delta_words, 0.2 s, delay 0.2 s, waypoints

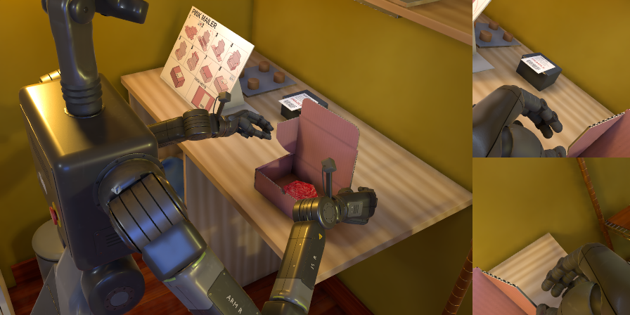R 316 757 929, 12 44 89, 99 0 -14, 16, tips 15 31 124, 21 62 126, 4 62 126, -12 63 121, -28 64 109. L 116 760 1184, 89 44 -10, -11 1 -99, 15, tips 15 -32 125, 24 -61 125, 7 -62 125, -10 -40 66, -21 -39 60. Base. Camera 1797, 2 58 81, 100 -4 0

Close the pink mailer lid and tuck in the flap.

R right 40 near 5 ccw 17 open 1t500500500i500500500m500499499l500500500 L right 5 away 40 cw 17 close 1t500500499i500500500m500500500r500500499l499499499 B500500500
